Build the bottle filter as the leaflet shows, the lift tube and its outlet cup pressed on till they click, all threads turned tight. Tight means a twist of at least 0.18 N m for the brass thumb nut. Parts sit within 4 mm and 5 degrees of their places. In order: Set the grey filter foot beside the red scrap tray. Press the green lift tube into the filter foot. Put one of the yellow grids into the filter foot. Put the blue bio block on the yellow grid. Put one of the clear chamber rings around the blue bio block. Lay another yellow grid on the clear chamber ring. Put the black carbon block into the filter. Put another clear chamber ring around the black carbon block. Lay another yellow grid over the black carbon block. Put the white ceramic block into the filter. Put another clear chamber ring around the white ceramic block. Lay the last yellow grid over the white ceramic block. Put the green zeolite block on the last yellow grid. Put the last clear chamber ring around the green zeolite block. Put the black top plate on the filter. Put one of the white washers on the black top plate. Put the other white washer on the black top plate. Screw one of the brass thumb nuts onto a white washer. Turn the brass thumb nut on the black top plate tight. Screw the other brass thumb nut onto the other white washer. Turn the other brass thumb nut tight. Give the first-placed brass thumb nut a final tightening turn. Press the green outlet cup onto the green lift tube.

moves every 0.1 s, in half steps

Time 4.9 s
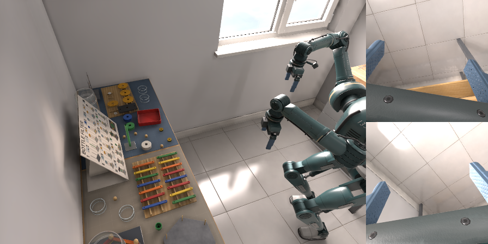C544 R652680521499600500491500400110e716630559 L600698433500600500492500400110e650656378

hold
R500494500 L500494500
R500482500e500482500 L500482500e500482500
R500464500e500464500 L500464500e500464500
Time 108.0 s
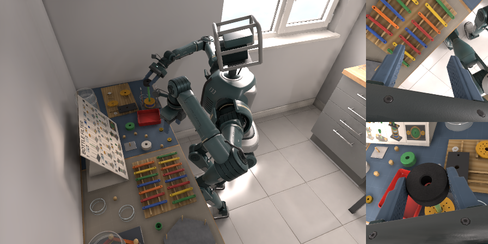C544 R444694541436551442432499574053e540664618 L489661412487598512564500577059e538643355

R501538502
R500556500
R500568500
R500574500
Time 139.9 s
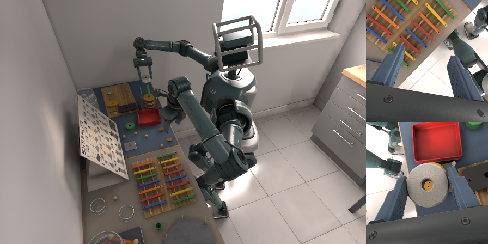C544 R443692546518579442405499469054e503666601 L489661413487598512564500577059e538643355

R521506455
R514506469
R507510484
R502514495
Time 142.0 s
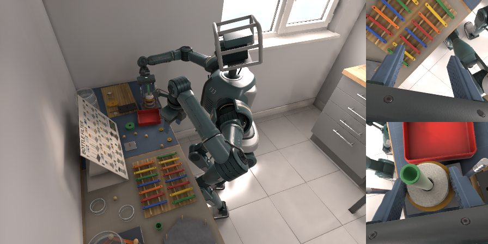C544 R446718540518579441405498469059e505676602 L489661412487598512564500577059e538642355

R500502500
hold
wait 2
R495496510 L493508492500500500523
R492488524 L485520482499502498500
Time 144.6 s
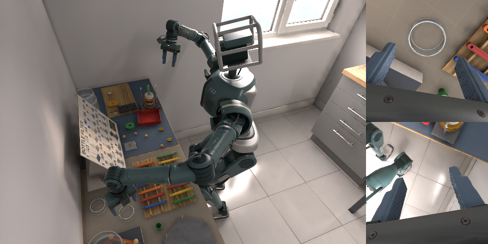C544 R479670556486596476420503560060e531658615 L442724358500600500575500566082e516656360

R551454497515534494500
R549458498513532495500
R538466498509526496500
R527476498507518497500
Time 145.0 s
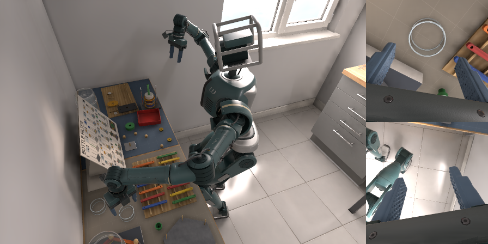C544 R488662555485598487434500575060e529653614 L442724358500600500575500566082e516656360

R514488499
hold
R500500500500500500500
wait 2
L498508501
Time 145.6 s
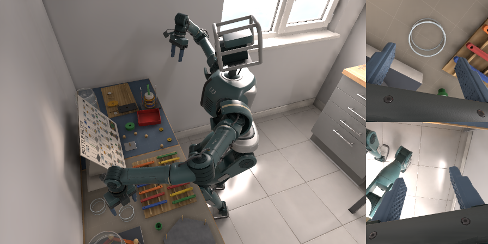C544 R489661555485598488436499577060e528652614 L442724358500600500575500566082e516656360

L498520501
L499536503
L499548503500502500500
L499552503
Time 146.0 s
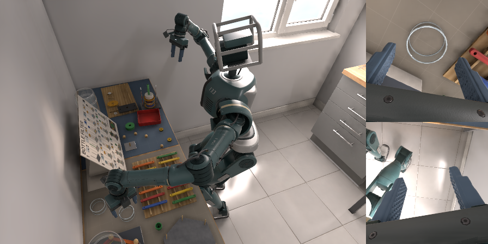C544 R489661555485598488436499577060e528652614 L442731359500600500576500565082e514658360

L498548501
L498538501
L500524500
L500510500
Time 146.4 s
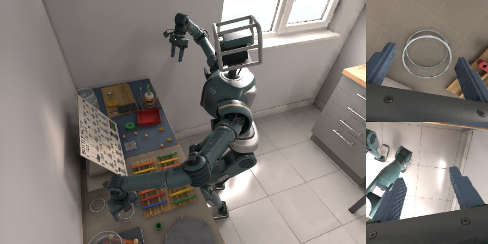C544 R489661555485598488436499577060e528652614 L441739359500600500576500565082e513661361

L500502500
hold
L500500500500500500477
L500500500
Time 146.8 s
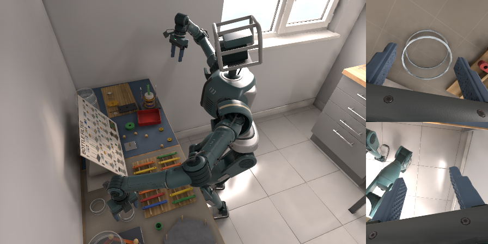C544 R489661555485598488436499577060e528652614 L441739359500600500576500565075e513661361

hold
hold
hold
hold
L500500500500500500495
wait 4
L500490500
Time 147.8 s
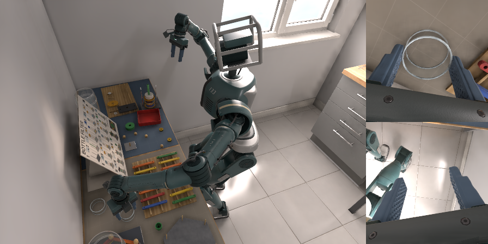C544 R489661555485598488436499577060e528652614 L441739359500600500576500565063e513661361

L501476502
L506456515500494500500
L514442529500490500500
L524430544500484500500
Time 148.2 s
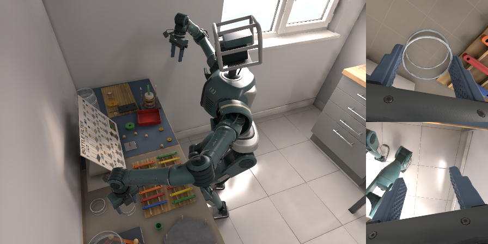C544 R489661555485598488436499577060e528652614 L443729363500600500573500569063e516658359

L529428557502480499500
L531426563502478499500
L531426563502478499500
L533426562499478498500e518472497
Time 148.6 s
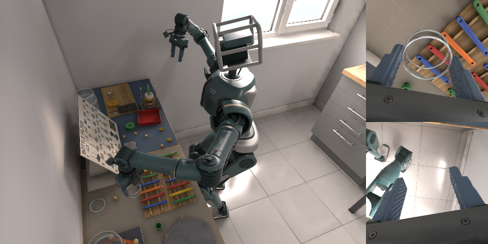C544 R489661555485598488436499577060e528652614 L450714376499600501561500579063e522654357

L534426564499476498500
L532426565499476498500
L531428563502478499500
L529432557502480499500
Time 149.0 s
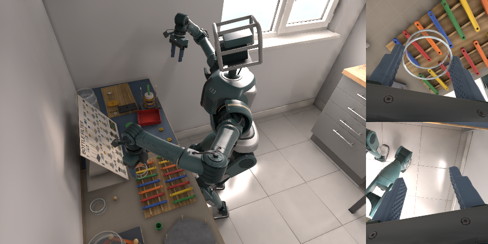C544 R489661555485598488436499577060e528652614 L457698389500600500547500588063e524649357

L524442551502482499500
L517458538499488498500
L511474523499492498500
L506488510
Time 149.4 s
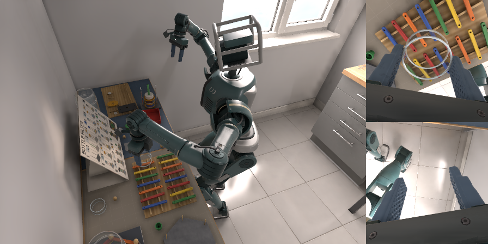C544 R489661555485598488436499577060e528652614 L460690396500600500539500592063e524646358

hold
hold
hold
B501499497
B505495488
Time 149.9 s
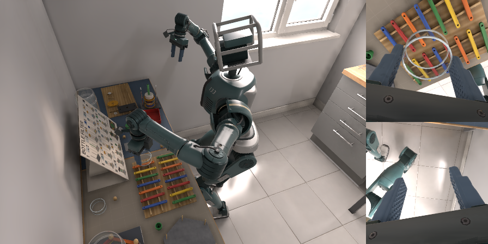C544 R490661556485598489436499577060e528652614 L459690397500600501540499592063e523645358

B510490474
B515485460
B520481448
B523477439
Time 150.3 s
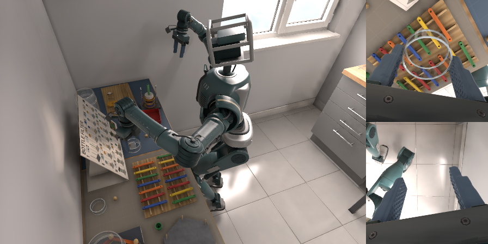C544 R492661571483598491446499584060e537652623 L443690417500600500551499586063e505645369

B526473430
B527471425
B528471423
B528471422
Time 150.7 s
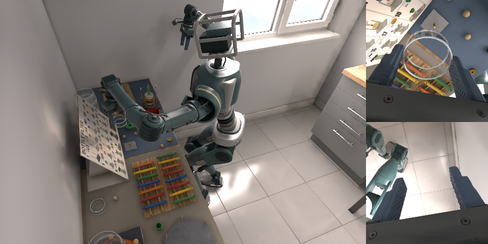C544 R502661598482598494466499594060e556652638 L420690458501600500568499573063e471645397

B527471425
L500500500501500502500 B525473430
B522477439
B518482449
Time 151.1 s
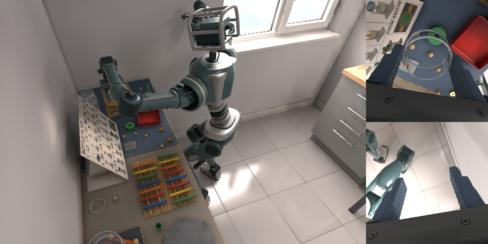C544 R516661619481598498485499599060e577652648 L408690498500600500581500558063e445645429

B514486461
B509491475
B504496489
hold
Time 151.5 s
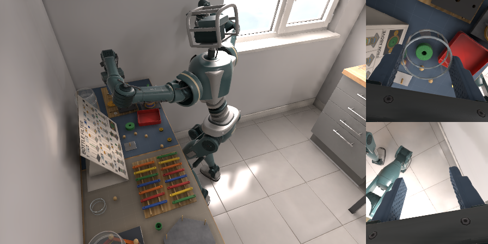C544 R521661625481598499491499600060e586652651 L406690511500600500585500553063e437646443

hold
L509500505500496500500 B500500499
L522500513500492500500
L541500523500486500500
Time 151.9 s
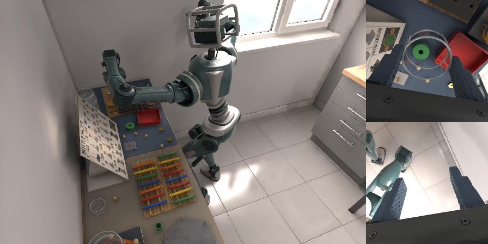C544 R521661625481598499491499600060e586652650 L409690512500600500583500556063e437645443

L557500531500480500500
L574500540500474500500
L582500545499470498500
L585500546499470498500e496470527
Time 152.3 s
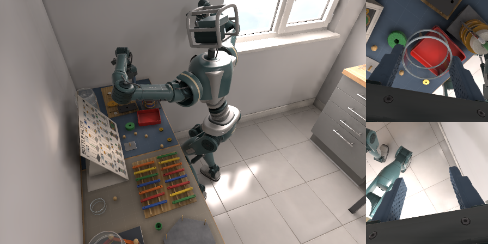C544 R521661625481598499491499600060e586652650 L424690521500600500570500571063e436643446

L585500546500470500500e496464534
L579498542500472500500e497466536
L568500536502474499500e496474534
L547500527502482499500e497480525
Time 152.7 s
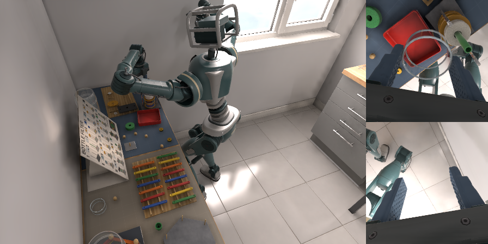C544 R521661625481598499491499600060e586652650 L440690529500600500556500583063e435636454

L530500516501488497500
L514500508
hold
hold
hold
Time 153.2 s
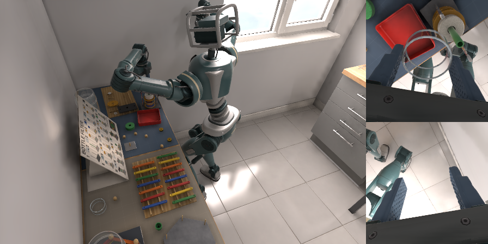C544 R521661625481598499491499600060e586652650 L443690531501600500553499585063e435634456

L502500510
L505502524
L510504543499500503500
L513506555
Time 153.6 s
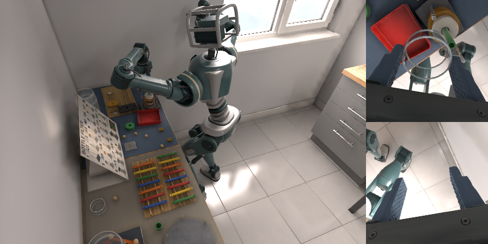C544 R521661625481598499491499600060e586652650 L444691535500600500553500585063e434632461

L513506551
L509506535
L504512516
L500522504
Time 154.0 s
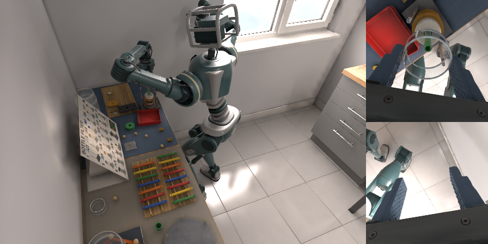C544 R521661625481598499491499600060e586652650 L446692543500600500553500585063e432630470

L500542500e495510504
L500558500e492514507
L500564500
L497562499
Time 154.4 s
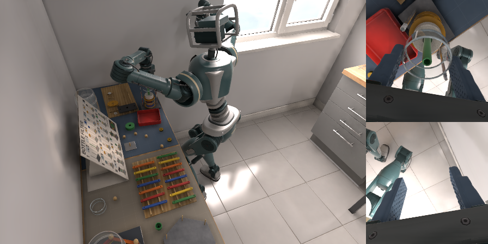C544 R521661625481598499491499600060e586652650 L446703543500600500553500585063e431633471

L499550498
L500532500
L500514500
hold
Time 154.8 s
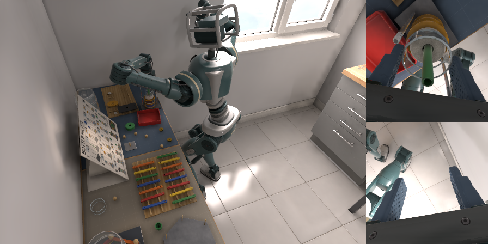C544 R521661625481598499491499600060e586652650 L445711543500600500553500585063e429636473

L500500500
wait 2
L501506502
L501514502
L500522500
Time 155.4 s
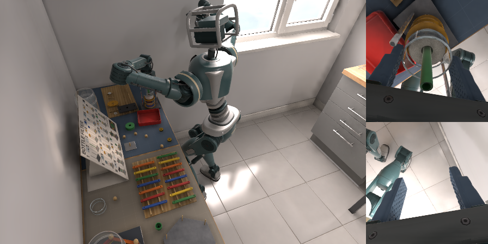C544 R521661625481598499491499600060e586652650 L445713543500600500553500585063e429637473

L500526500
L502526499
L500522500
L500512500
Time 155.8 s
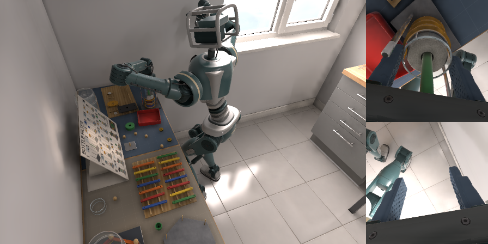C544 R521661625481598499491499600060e586652650 L445718543500600500553500585063e428639474

hold
hold
L500500500500500500511
hold
hold
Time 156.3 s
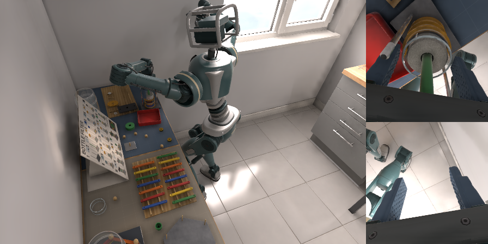C544 R521661625481598499491499600060e586652650 L445718543500600500553500585074e428639475

hold
hold
hold
L500486500
L500470500
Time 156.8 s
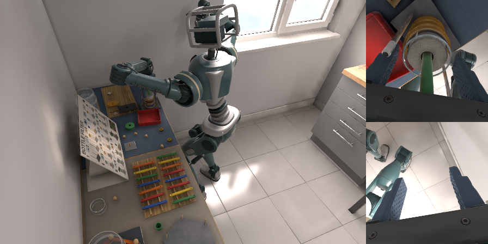C544 R521661625481598499491499600060e586652650 L445716543500600500553500585074e428639474

L500440500e514472486
L500416500e519462484
L501396502e521460481
L498396501500500500514e519464484
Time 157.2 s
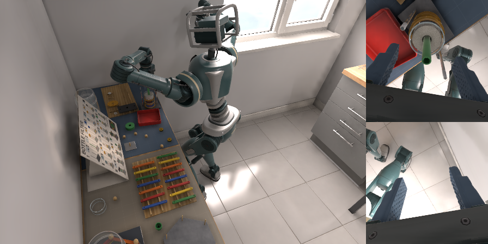C544 R521661625481598499491499600060e586652650 L446698543500600500553500585074e431633471

L477416501499506498500e515478488
L453450501497514497500
L429500504497520497500
L414544506497522497500
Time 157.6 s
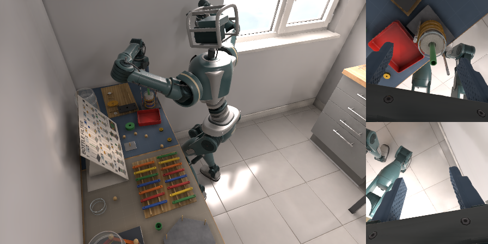C544 R521661625481598499491499600060e586652650 L435691544501600499561500579088e432631470

L407566504495524498500
L405568505495526498500
L406568507497526497500
L408566506497524497500
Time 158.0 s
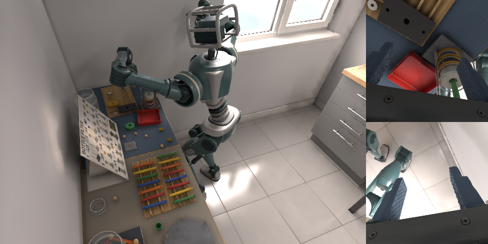C544 R521661625481598499491499600060e586652650 L415705545504600495575500567088e427640474

L406566507497526497500e485534538
L406566507497526497500
L406566507497526497500
L408568506497524499500
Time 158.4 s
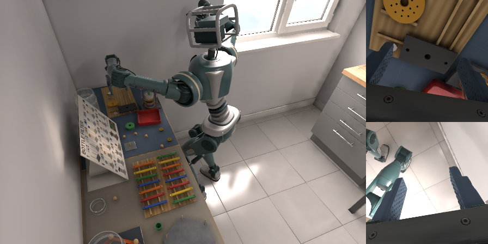C544 R521661625481598499491499600060e586652650 L396718546506599491585499552088e424649483

L412566506497524499500
L425560506497520499500
L450548504498514501500
L475536503
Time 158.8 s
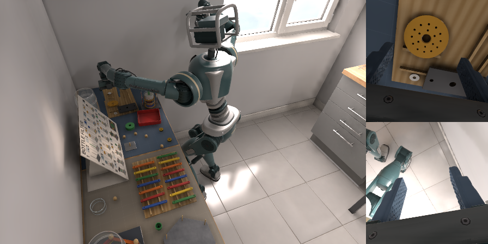C544 R521661625481598499491499600060e586652650 L382730547506599489591499541088e423659494

L493518503501502502500
L499506503
hold
hold
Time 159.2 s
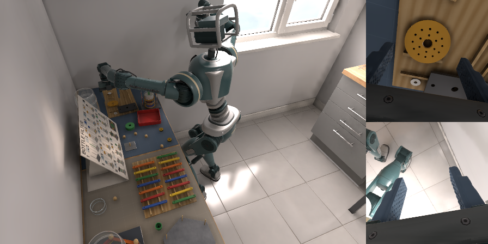C544 R521661625481598499491499600060e586652650 L382732547505599489591500541088e423660495

L500500500
hold
L500506500
L500516500
L498528501
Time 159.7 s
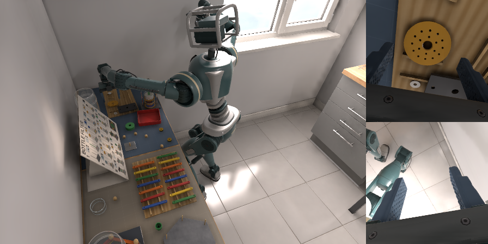C544 R521661625481598499491499600060e586652650 L382734547505599489591500541088e423661495

L498538501
L500540500
L501530497
L499516498
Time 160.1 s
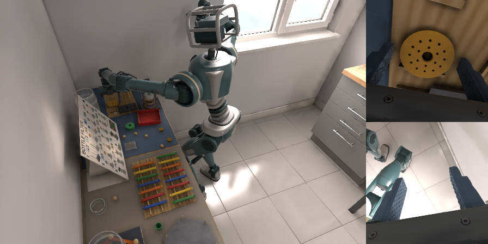C544 R521661625481598499491499600060e586652650 L382741547505599489591500541088e423665497

hold
hold
L501498502500502500480
hold
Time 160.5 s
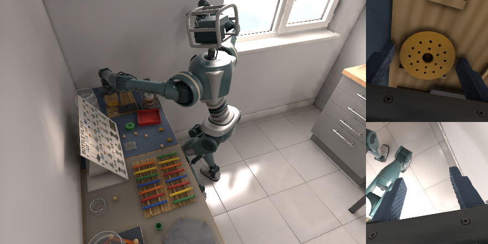C544 R521661625481598499491499600060e586652650 L382741547505599489592500540080e423665497

L500500500
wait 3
L500500500500500500495
L500498500
L500488500
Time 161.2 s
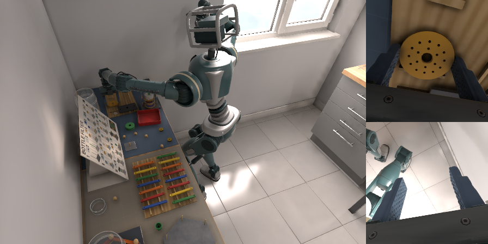C544 R521661625481598499491499600060e586652650 L382741547505599489592500540071e423665497

L503474501500498500500
L518456502501492502500
L537440501501486502500
L556430500503478503500e501440454
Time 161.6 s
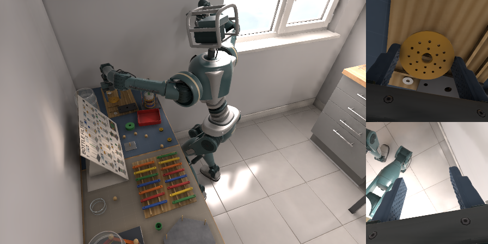C544 R521661625481598499491499600060e586652650 L387731547504599490589501546071e423659492

L569426496505472502500e504442445
L575428494505470502500e508448443
L576428496505472502500
L578426495503472503500
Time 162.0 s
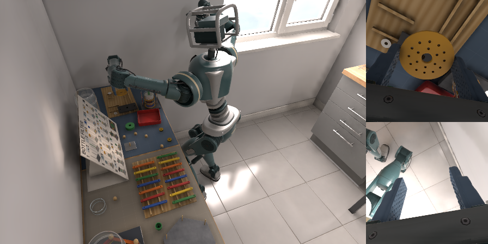C544 R521661625481598499491499600060e586652650 L402715546503600495577501564071e424648481

L578426495503470503500
L578426495503470503500
L576426496503472503500
L571430496505474502500
